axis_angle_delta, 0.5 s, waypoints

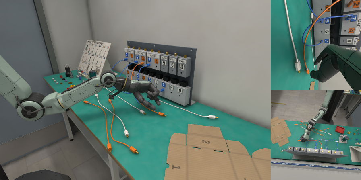R 781 -36 800, 52 -56 -64, 78 62 9, 13, tips 19 34 148, 20 79 150, 8 52 90, -13 49 80. Base. Camera 547 -690 1194, 19 89 -41, 97 -23 -5

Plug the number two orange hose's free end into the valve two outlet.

position: 1.3 -1.8 -2.7; gripper: 0.4; thumb: 0.0 0.5 0.0; index: 0.1 -0.7 -0.1; middle: 0.0 0.0 -0.1; ring: -0.1 0.0 -0.1
base: 0.0 0.0 0.0
